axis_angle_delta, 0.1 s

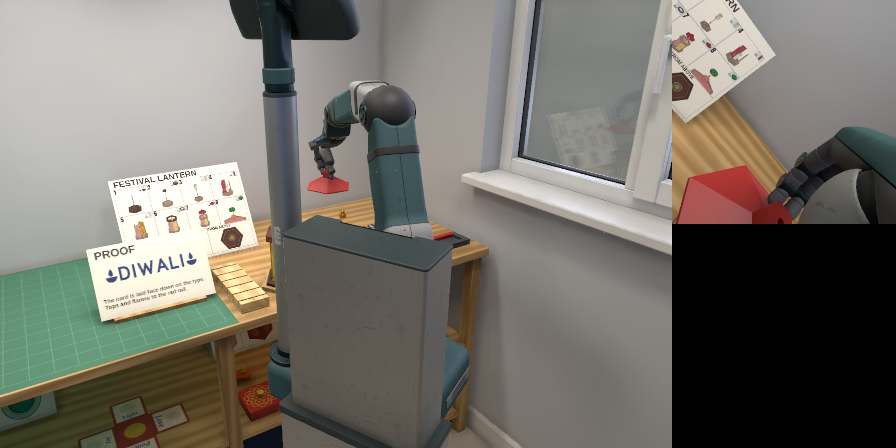R 486 457 319, 24 0 -97, 50 86 12, 25, tips 15 26 124, 21 66 125, 4 67 125. Base. Camera -708 -350 729, 78 51 -37, 54 -84 -1

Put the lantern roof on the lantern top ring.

position: 0.0 0.0 0.0; gripper: 1.1; thumb: 0.1 1.4 -0.4; index: 0.0 -0.9 -0.3; middle: 0.0 -0.5 -0.2
base: -4.8 -0.1 2.1
